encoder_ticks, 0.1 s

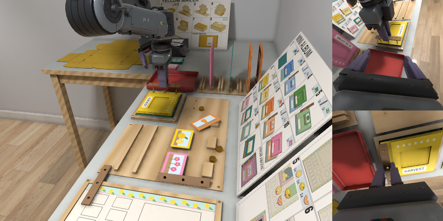R joints -2 12 -37 88 -36 -76 -68, 296 -72 61, 0 -1 -100, -64 -77 1, 19. L joints 16 29 -48 70 -59 8 143, 324 57 107, -14 -82 -55, -82 41 -40, 94. Torso joints 773. Base. Camera -50 -876 463, 34 79 -52, 90 -43 -5
2022,2186,1628,3044,1642,1182,1276,19,2229,2381,1499,2850,1376,2144,3679,94,773,0,0,2048

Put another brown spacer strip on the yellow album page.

2024,2188,1626,3039,1644,1187,1276,9,2229,2381,1499,2850,1376,2144,3680,94,773,0,0,2048
